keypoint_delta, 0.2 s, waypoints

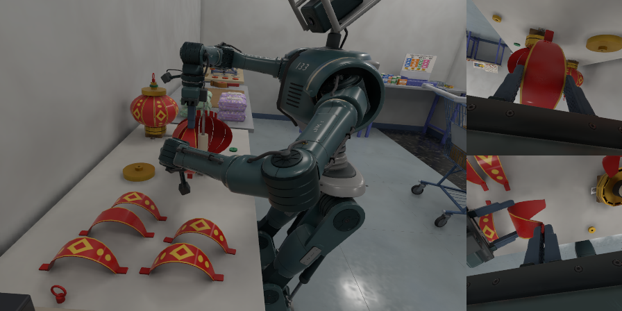R -111 278 833, -1 100 0, 1 0 100, 4. L -114 374 762, 0 50 87, -100 0 0, 61. Base. Camera 1319, 3 41 91, 100 -8 0

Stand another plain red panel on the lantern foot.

R500499500500501504500501495 L500500500505499500496500500 B500500500
